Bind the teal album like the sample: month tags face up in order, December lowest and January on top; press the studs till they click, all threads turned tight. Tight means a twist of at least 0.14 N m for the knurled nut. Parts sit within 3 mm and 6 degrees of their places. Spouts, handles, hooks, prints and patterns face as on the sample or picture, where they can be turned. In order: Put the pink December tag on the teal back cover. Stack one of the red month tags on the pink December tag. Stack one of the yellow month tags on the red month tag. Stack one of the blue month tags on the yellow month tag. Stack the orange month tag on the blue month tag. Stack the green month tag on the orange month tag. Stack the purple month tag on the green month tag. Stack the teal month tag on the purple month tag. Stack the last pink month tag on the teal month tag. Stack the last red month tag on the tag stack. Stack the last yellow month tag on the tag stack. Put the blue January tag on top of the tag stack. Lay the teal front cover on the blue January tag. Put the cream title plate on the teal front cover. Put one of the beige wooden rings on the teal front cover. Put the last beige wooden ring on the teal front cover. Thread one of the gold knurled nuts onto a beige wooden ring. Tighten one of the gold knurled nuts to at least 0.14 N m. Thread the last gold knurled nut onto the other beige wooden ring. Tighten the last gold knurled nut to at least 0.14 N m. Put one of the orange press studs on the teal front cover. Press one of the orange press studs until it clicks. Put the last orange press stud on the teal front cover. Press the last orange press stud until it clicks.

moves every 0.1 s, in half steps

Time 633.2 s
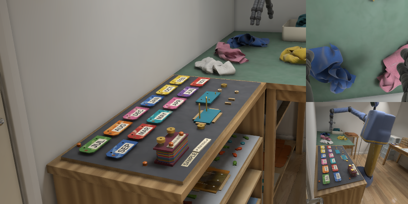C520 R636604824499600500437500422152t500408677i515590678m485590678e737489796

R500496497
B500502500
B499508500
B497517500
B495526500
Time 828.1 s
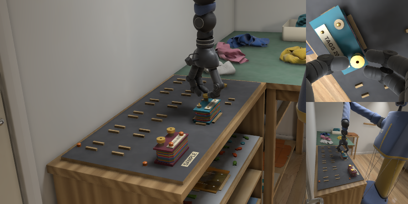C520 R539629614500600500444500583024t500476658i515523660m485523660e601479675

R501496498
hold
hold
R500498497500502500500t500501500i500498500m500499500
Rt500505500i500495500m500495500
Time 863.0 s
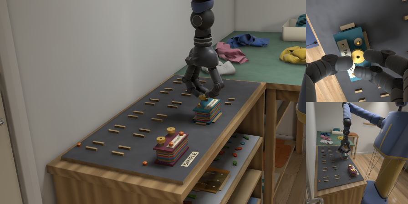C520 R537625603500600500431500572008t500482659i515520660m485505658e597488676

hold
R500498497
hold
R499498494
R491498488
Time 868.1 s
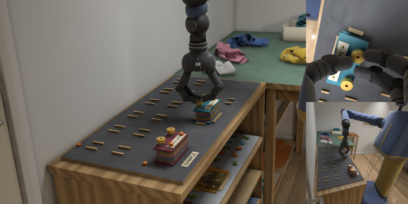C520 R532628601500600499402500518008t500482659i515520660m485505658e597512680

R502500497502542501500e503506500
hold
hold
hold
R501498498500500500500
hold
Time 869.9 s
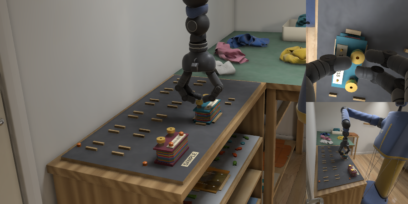C520 R533629600500600500405500532014t500479659i515522660m485508658e595506679

R496500489500478500500t500495500i500504500m500513501
R496496489500466500500t500498500i500501500m500513502
R499496492500440500500i500498500
R501498496500416500500e500490500
R500498497500404500500m500502501
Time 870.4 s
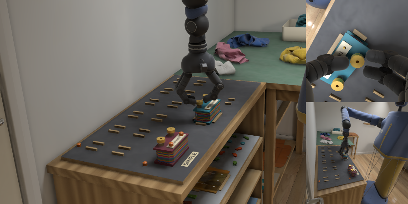C520 R532629599500600500402500481024t500476659i515523660m485522659e593505678

R500498497500400500500e498482496
R500498497500400500500
R500496497500400500500
R501496498500400500500e500484497
R501498498500398500500
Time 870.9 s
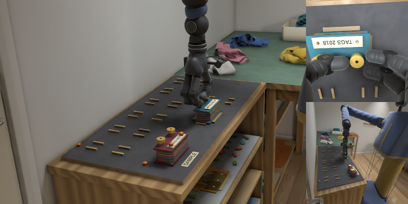C520 R532628599500600500454500411024t500476659i515523660m485522660e592500676

R500498497500398500500
R500498497498400499500e500488497
R500498497498402499500
R501498498500404500500e503500502
R501498496500406500500
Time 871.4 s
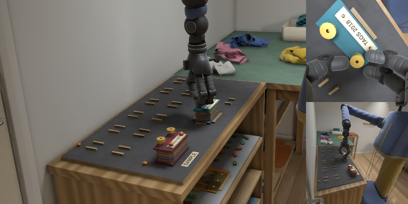C520 R532629599501600500533500405024t500476659i515523660m485522660e591497675

R500496497500404500500
R500498497500402500500
R500498497499400502500e502486497
R500498497500400500500
R501496498500400500500
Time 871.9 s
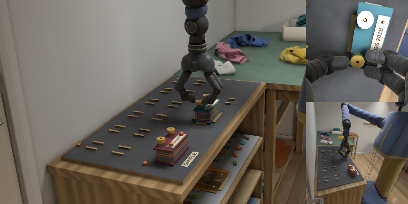C520 R532629599500600501597500474024t500476659i515523660m485522660e590494674

R502496497500400500500e501486498
R501498498500400500500
R500498497500400500500e496480492
R500498497498400499500
R501496496498400499500
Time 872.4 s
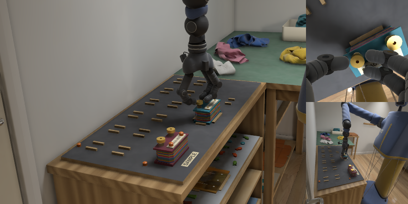C520 R532629599500600500580500560024t500476659i515523660m485522660e589489672

R501498498500400500500e499482494
R501498498499400502500
R500496497499398502500
R501498498500398500500e498484493
R500498497500400500500
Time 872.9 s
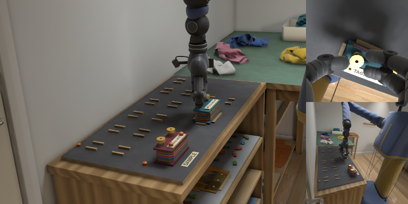C520 R532629599500600500501500600024t500476659i515523660m485522660e588484669

R498496496500400500500
R500498497500400500500e498482493
R500498497500406500500
R501498498500440500500
hold
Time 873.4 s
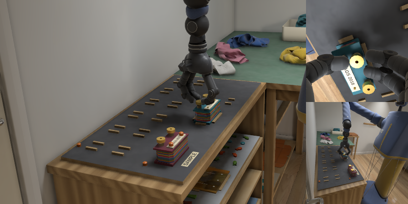C520 R532629599500600500435500576024t500476659i515523660m485522660e586479667

hold
R500496497500500500500
hold
hold
R501498496t500504500i500496500m500496500
R501500496500502500500t500505500i500495500m500495500
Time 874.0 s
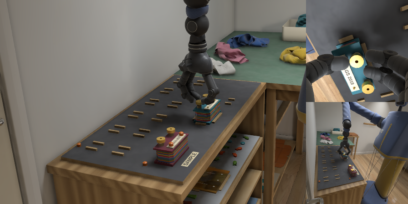C520 R532628599500600500435500576023t500477659i515522660m485522660e587479667

Rt500505500m500495500
R501498498500502500500t500499500i500495500m500495500
R501498498500504500500i500495500m500495500
R500498497500506500500i500495500m500495500
R501498496500512500500i500501500m500498500
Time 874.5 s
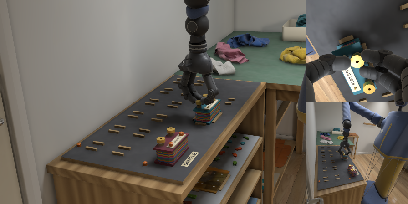C520 R532629599500600500438500578014t500478659i515515660m485514660e587480667

R501498496500522500500t500503499i500499499m500499499
R502498497500552500500t500506497i500497498m500497497e504510505
R500498497503582500500t500505498i500497499m500497498
R500498497503598500500t500503499
R500498497500602500500t500503499m500496498e511528516
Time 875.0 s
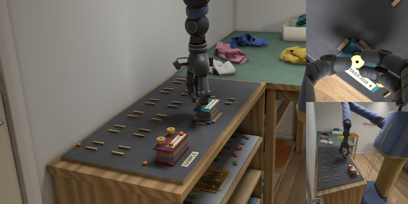C520 R532629599500600500486500599012t500480658i515515660m485515660e587482669

R501498498500602500500t500504498i500496498m500495497
R501498498500602500500e509524512
R500498497502602501500t500505497i500495497m500494496
R500498497502602501500e507522510
R501498496501602498500t500505498m500494497
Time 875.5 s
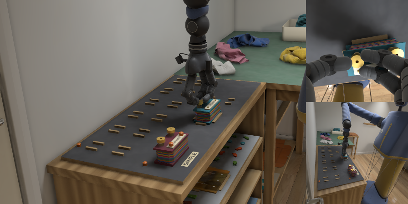C520 R532629599499600500571500571012t500480658i515515660m485515660e589488671

R501498496501602498500e504520508
R501498498500600500500
R501498498502600501500e509522512
R501498498500602500500
R501498496501602498500e504518508
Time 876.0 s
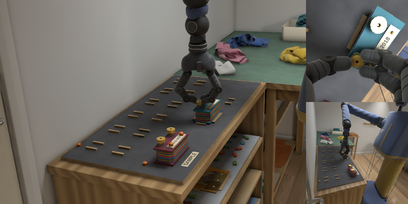C520 R532629599500600500599500487012t500480658i515515660m485515660e590493674

R500498497501602498500
R501498496501602498500e504516505
R502498497500602500500
R501498498502602501500
R501498498503602500500e505524509
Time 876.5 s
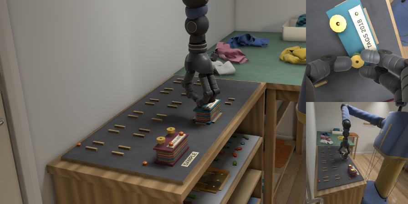C520 R532629599500600500550500413012t500480658i515515660m485515660e592498675

R501498498501602498500e505518506
R500498497500602500500
R500498497500602500500e510520510
R500498497500602500500
R500498497501600498500e507518508
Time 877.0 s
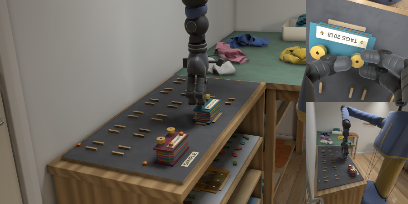C520 R532629599500600500461500408012t500480658i515515660m485515660e593502677

R501498496500600500500
R501498496502602501500e506518505
R502498497503602500500
R501498498501602498500e505516504
R501498498500602500500
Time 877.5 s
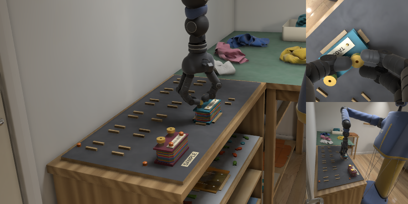C520 R532629599500600500403500474012t500480658i515515660m485515660e593506678

R501498498500602500500
R502498497500590500500e506516505
R501498498500554500500
hold
hold
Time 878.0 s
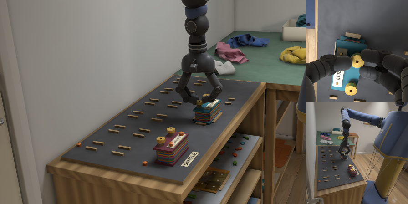C520 R532629599500600499406500534012t500480658i515515660m485515660e594509679

hold
Rt500503499i500496498m500496498e501492498
R501498496502496501500t500501500i500499500m500499500e496480495
R501498496502490501500t500499500i500501500m500501500e496474495
R501498496500478500500t500497500i500503500m500503500e496474495
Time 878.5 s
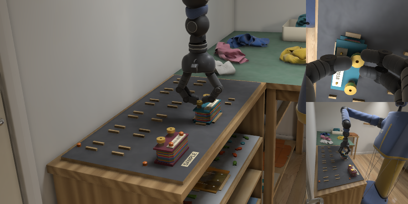C520 R532629599499600500405500531012t500480658i515515660m485515661e593505678

R500498497500448500500t500496500i500504500m500504500
R500498497500420500500t500495500i500506500m500507500e500484497
R500498497500406500500t500498500i500505500
R501496498500402500500e501486498
R501496498500402500500
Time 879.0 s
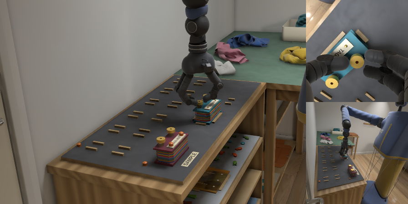C520 R532629599500600500406500465024t500476658i515522660m485522661e592500676

R500498497500400500500t500500501e498482496
R500498497500400500500
R500496497500402500500
R500498497500404500500e503506502
R500498497500404500500
